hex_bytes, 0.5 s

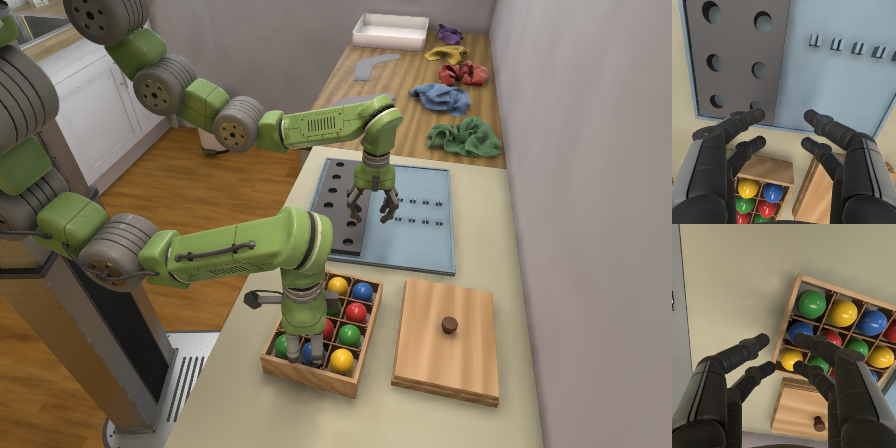R -48 637 392, 0 100 0, -3 0 100, 25, tips 18 -23 146, 18 18 146, -18 18 146, -18 -18 146. L 87 661 764, -1 100 0, 100 1 -3, 43, tips 18 29 147, 18 -29 146, -18 -29 147, -18 29 146. Base. Camera 784, 0 67 74, 100 0 0

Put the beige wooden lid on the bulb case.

8048027FE800800800CAF8008078028008078098008078098007F98087FE7FD7FE800800800AA0800800800800800800800800800800800800925A58BCA
